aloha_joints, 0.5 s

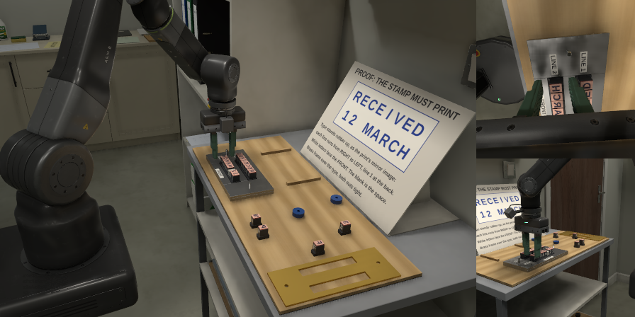R joints -33 40 95 0 45 -51, 478 197 56, 0 0 -100, 99 -10 0, 36. Torso joints 485. Base. Camera 108 -727 554, 36 81 -46, 91 -41 0
[-0.584, 0.691, 1.659, -0.005, 0.793, -0.883, 0.33, 0.485, 0.000, 0.000, 0.000]

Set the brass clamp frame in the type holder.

[-0.453, 0.625, 1.711, -0.004, 0.810, -0.799, 0.33, 0.485, 0.000, 0.000, 0.000]
